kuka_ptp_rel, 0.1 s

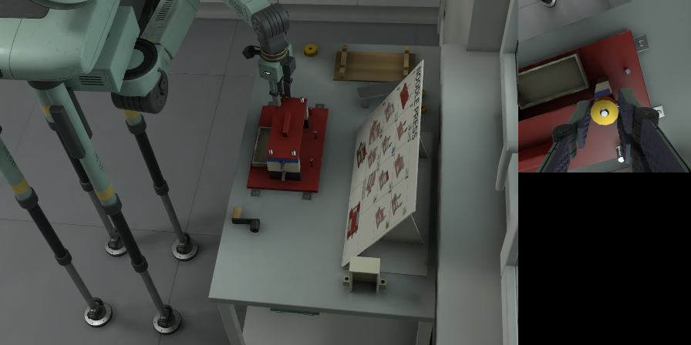R joints -83 97 68 131 70 101 147, 546 94 130, 0 0 -100, 32 95 0, 27. Torso joints 619. Base. Camera 840 -1179 1560, -17 57 -80, 98 15 -11

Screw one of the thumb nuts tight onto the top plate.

GRIP(36.4)
